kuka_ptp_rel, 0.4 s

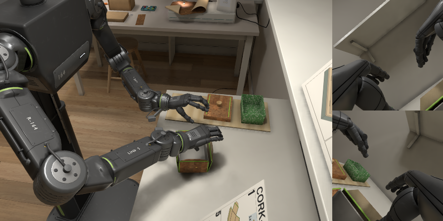R joints 57 33 -93 92 -26 -18 98, 554 20 920, 35 44 -83, 64 54 56, 72, tips 12 -4 105, 17 79 107, 3 82 105, -11 82 102, -23 82 89. L joints 0 26 -43 109 -73 -49 95, 503 123 933, 81 1 -58, -58 -7 -81, 71, tips 12 3 105, 17 -79 107, 4 -82 105, -10 -82 102, -23 -80 90. Torso joints 809. Base. Camera 632 -608 1602, -25 71 -66, 95 30 -3

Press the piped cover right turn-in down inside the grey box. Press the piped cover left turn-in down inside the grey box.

R: PTP_REL {A1 -21.14, A2 -4.64, A3 23.56, A4 -3.38, A5 -23.25, A6 3.42, A7 14.92}
R: GRIP(45.7)
R: SET_thumb({thumb_x 0.1, thumb_y 9.9, thumb_z 0.2})
R: SET_index({index_x -0.1, index_y -3.4, index_z 0.3})
R: SET_middle({middle_x 0.1, middle_y -9.7, middle_z 0.0})
R: SET_ring({ring_x 0.0, ring_y -10.8, ring_z 0.0})
R: SET_little({little_x -0.1, little_y -8.2, little_z 1.1})
L: PTP_REL {A1 -1.73, A2 3.47, A3 -0.86, A4 -3.22, A5 -12.58, A6 -0.21, A7 28.17}
L: GRIP(48.8)
L: SET_thumb({thumb_x 0.1, thumb_y -8.4, thumb_z 0.1})
L: SET_index({index_x -0.1, index_y 6.4, index_z 0.3})
L: SET_middle({middle_x 0.1, middle_y 7.7, middle_z 0.0})
L: SET_ring({ring_x 0.1, ring_y 7.5, ring_z 0.0})
L: SET_little({little_x 0.2, little_y 4.7, little_z -0.3})
